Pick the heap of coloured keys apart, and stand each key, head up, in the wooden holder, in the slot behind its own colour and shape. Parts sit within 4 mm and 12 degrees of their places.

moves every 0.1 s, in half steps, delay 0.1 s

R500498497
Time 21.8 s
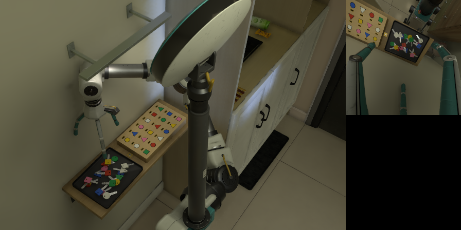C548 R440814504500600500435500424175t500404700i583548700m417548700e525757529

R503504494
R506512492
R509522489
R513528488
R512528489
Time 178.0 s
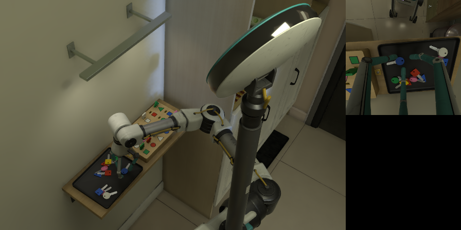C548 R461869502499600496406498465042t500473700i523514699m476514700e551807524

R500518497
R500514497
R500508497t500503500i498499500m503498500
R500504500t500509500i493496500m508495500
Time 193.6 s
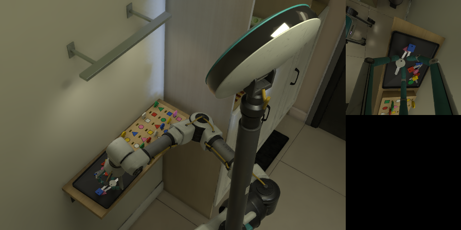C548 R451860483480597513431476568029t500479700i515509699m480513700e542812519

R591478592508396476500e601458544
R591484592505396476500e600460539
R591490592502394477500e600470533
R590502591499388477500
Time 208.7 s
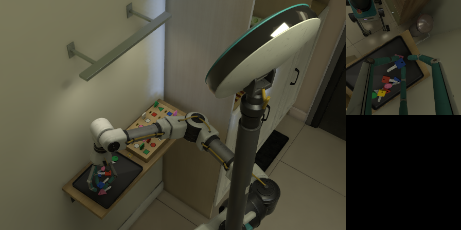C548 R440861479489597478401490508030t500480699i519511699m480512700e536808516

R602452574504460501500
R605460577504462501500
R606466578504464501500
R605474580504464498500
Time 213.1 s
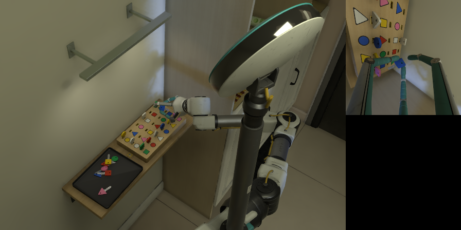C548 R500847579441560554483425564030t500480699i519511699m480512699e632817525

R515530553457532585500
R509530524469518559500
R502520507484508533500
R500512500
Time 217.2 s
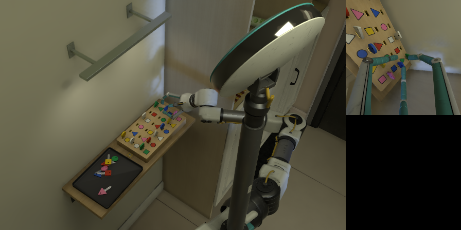C548 R504851580441568543518459590036t500475699i520512699m479514700e635816523

R432484386497482470500
R430492386497484473500m499500500
R428498388496484475500
R427500390496484475500e402480525
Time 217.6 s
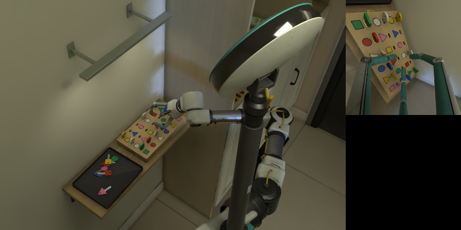C548 R493849561449578536502459591043t500472700i524514699m476514700e621813529

R426504391497484478500e399474520
R426506391497484478500e392478515
R426508391495484479500e389482510
R425510393495486479500e385484505
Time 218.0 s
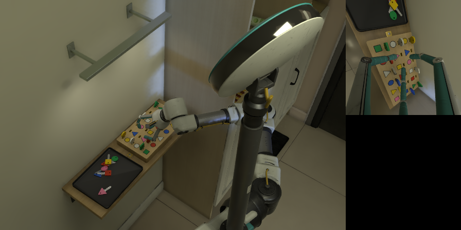C548 R481851542457585530488462592043t500472700i524514699m476514700e603809533

R425512393496486482500e385482498
R425514393496484482500
R424514394496484482500
R424516394494484481500
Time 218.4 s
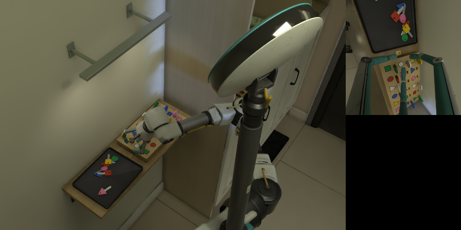C548 R469853524464590524476466591043t500472700i524514699m476514700e583806533

R424518394494482481500
R424520394491482481500e388492467
R424522394491482481500e388490460
R422522396491482481500
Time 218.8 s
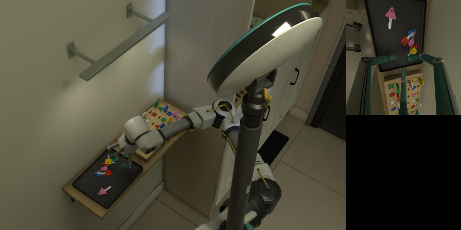C548 R457857506473595517464473589043t500472700i524514699m476514700e562804529

R422524396491478478500
R423526399489476477500
R425532403486470472500
R429536414481466471500
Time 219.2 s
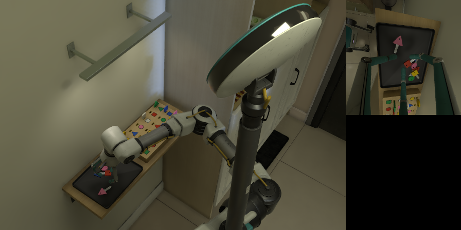C548 R444862489484598509450484585043t500472700i524514699m476514700e542803519

R451534439485472477500
R473528465
R492516487
R501508496
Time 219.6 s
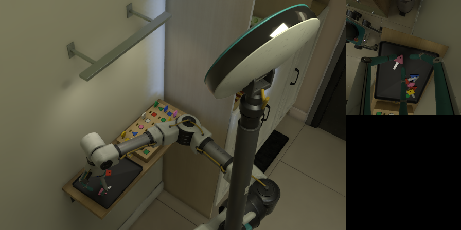C548 R437868479496600500437498577043t500472700i524514699m476514700e527805508

hold
R501502498
hold
hold
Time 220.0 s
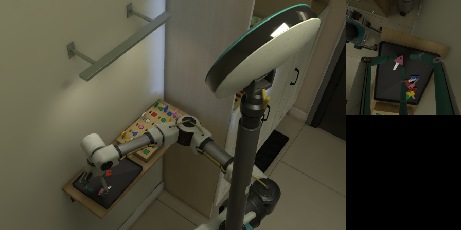C548 R437869479496600500436498577043t500472700i524514699m476514700e527806508

R500498497
hold
hold
hold
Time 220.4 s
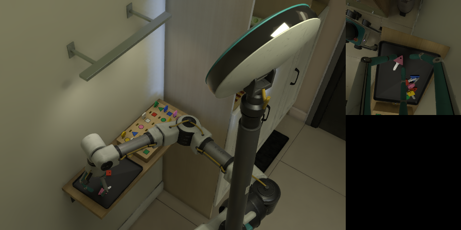C548 R437869479496600500437498577043t500472700i524514699m476514700e527806508

R500504497
R498510499500498500500
R500518500
R501518498
R500516497
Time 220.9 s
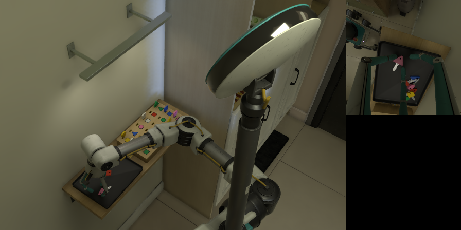C548 R437871479496600500436498577043t500472700i524514699m476514700e527807508

R500510497t500503500i498499500m503498500
R501504498t500508500i493496500m507495500
Rt500502500i498499500m503498500
Rt500501500i498499500m502498500
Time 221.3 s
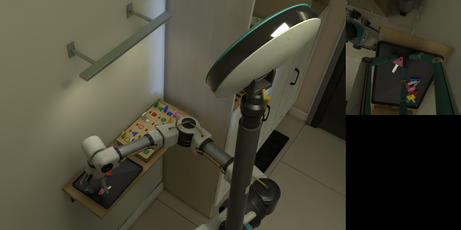C548 R437873479496600500436498577034t500476700i520511699m479513700e527809508

Rm501498499
Rt500503500i498499500m502498500
hold
R500496497
R500492497
R500484497t500502499m502497499
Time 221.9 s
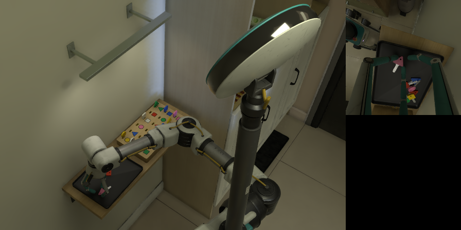C548 R437873479496600500436498577033t500477700i518511699m480513700e527809508

R500476497
R500468497e501480498
R500466497e501478498
R501470496
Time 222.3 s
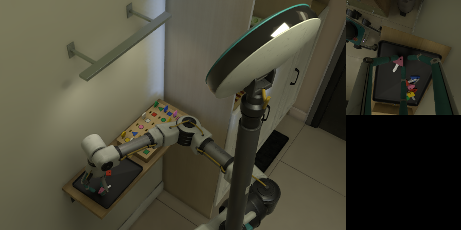C548 R437870479496600500436498577033t500477699i518510699m480512700e527807508

R501476496
hold
hold
hold
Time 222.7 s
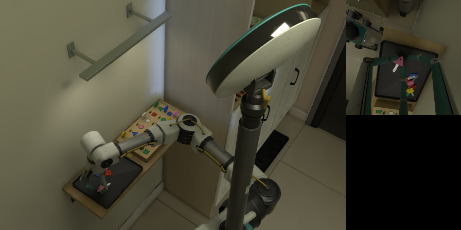C548 R437865479496600499436498577033t500477699i518510699m480512700e527804508

hold
hold
R508492503500486500500
R517484510501466498500
R541470525503438500500
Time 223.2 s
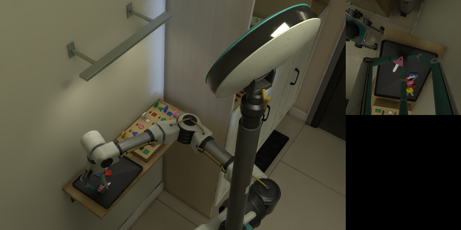C548 R438865479496600499433498574033t500477699i518510699m480512700e527804508

R563460539503414500500
R583454553503404500500
R592454560504406498500e583484556
R595456563504410498500e585484553
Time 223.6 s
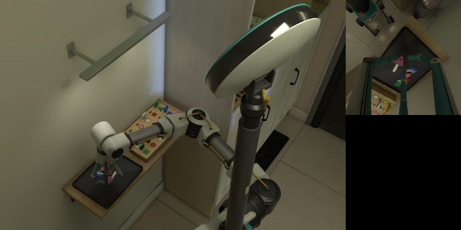C548 R448859487496600499406496535033t500477699i518510699m480512700e536803515

R597460564504414498500e592484550
R597466564502416497500e598468545
R599472565502418497500e599472541
R598478567502414497500e602486537
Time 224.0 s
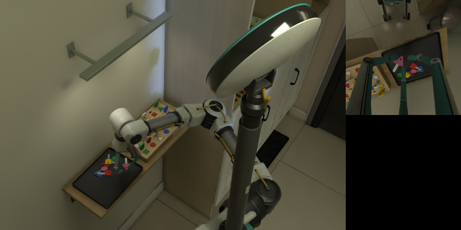C548 R465853498497600499401497485033t500477699i518510699m480512700e551799524

R596490568502410497500e601508535
R591510572502402497500
R582532568502402497500
R560560554501428498500
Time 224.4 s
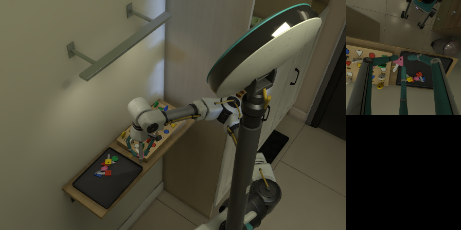C548 R481852510498600499423498437033t500477699i518510699m480512700e568798530

R534576538501460498500
R515566521
R504542508
R500520500
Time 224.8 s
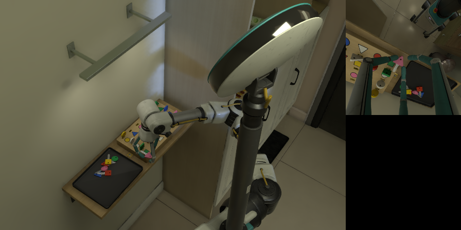C548 R488863517499600499441498420033t500477699i518510699m480512700e577806532

hold
hold
Rt500501500
R500500497m500499500
R501500496503500502500t500499500m499500500
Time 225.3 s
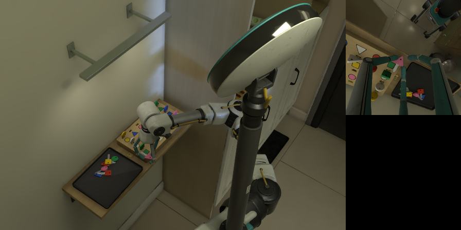C548 R488865517499600499441499420033t500476699i518510699m480512700e578808532

R500502493515500506500t500499500i501501500m499501500
R504504488529500511500t500498500i502501500m498501500
R503506485541500515500t500498500i503502500m498501500e516494502
R505508484547500517500e512498501
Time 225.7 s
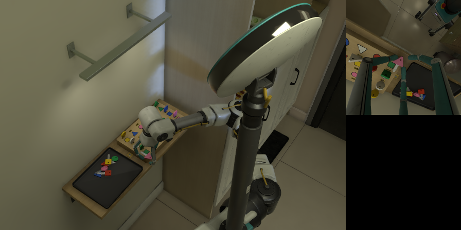C548 R488866517495599509440504420037t500475700i520511699m478514700e579808533

R505508484546500519500i503502500
R503508485540500517500i502501500
R503504490526500512500
Rm500499500
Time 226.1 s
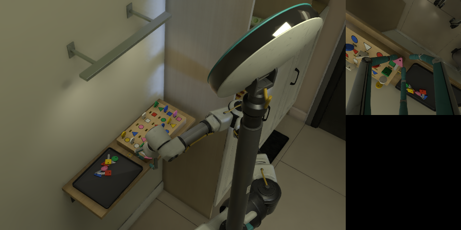C548 R488867517485593534439519423040t500473700i523513699m477514700e580808533

hold
hold
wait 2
R498500496500502500500t500503500i498499500m503498500
Rt500505500i496498500m505497500
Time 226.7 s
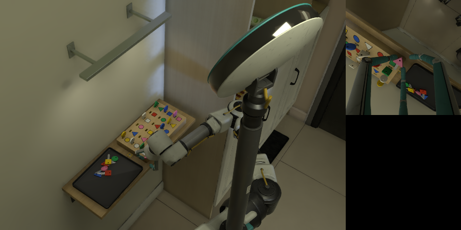C548 R488867517484591537439520424040t500474700i523513699m477513700e580809533

Rt500505500m505497500
Rt500500499i496498501m501500500
Rt500499499i496498500
Ri496497500
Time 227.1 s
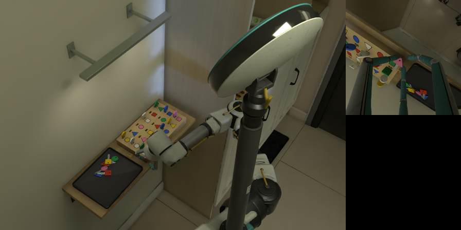C548 R488868517484591537438520424034t500476699i518511700m479513700e579809533

Rt500503500i499499499m504497499
hold
hold
R500494497
R501484498
